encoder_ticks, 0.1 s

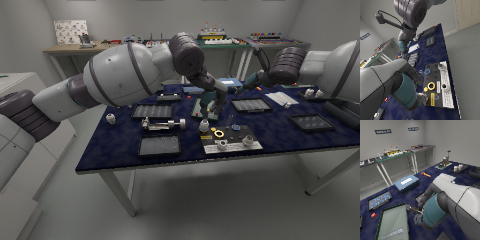R joints 146 62 -116 110 54 -56 124, 850 -308 179, 39 45 -80, 68 -73 -8, 11, tips 21 35 153, 23 78 155, 9 55 79. L joints 114 26 -72 108 71 -72 24, 688 -132 176, 0 1 -100, -55 84 1, 31, tips 22 -32 153, 30 -84 155, 6 -83 155. Torso joints 306. Base. Head -1 40. Camera 256 -3 504, 76 -2 -65, -2 -100 0
3706,2749,729,3294,2657,1416,3457,11,21,35,153,23,78,155,9,55,79,3350,2339,1233,3276,2850,1223,2316,31,22,-32,153,30,-84,155,6,-83,155,306,0,0,2048,2033,2506

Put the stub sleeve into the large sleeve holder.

3695,2791,722,3260,2740,1623,3270,0,24,58,146,27,57,148,9,55,79,3327,2332,1217,3269,2845,1258,2278,31,22,-32,153,30,-84,154,6,-84,155,305,0,0,2048,2031,2507
